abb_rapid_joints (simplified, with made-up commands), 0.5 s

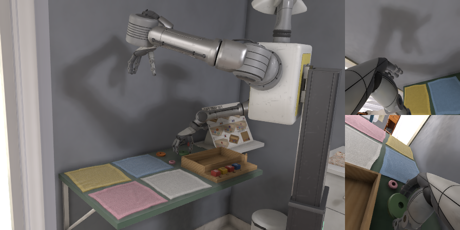R joints 21 50 -40 89 67 -42 -23, 608 -344 53, 0 0 -100, 71 71 0, 59, tips 12 12 134, 26 87 135, 7 87 135, -11 45 61. L joints 98 38 -68 83 -112 85 -114, 675 -17 528, 0 0 -100, -100 0 0, 104, tips 9 10 133, 25 -112 135, 6 -113 135, -11 -113 131. Torso joints 888. Base. Camera -195 1266 669, 47 -86 -22, -87 -49 4
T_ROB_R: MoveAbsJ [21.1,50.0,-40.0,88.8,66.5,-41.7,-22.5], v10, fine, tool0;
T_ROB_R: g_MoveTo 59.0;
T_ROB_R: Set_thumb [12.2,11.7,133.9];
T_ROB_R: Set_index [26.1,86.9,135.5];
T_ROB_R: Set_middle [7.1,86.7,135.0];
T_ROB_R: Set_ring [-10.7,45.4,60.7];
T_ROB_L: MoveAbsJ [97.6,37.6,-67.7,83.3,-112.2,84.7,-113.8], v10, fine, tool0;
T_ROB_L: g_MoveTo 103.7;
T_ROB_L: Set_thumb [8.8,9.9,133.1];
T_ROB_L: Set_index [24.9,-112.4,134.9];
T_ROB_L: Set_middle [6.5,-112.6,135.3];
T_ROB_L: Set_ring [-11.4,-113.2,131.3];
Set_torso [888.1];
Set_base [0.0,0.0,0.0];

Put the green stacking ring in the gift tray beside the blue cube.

T_ROB_R: MoveAbsJ [16.1,63.4,-36.2,106.1,76.6,-46.1,-27.7], v200, fine, tool0;
T_ROB_R: g_MoveTo 44.0;
T_ROB_R: Set_thumb [13.2,33.3,131.4];
T_ROB_R: Set_index [24.8,75.3,134.3];
T_ROB_R: Set_middle [6.9,76.2,133.0];
T_ROB_R: Set_ring [-10.7,46.5,60.1];
Set_base [-0.2,0.0,0.0];
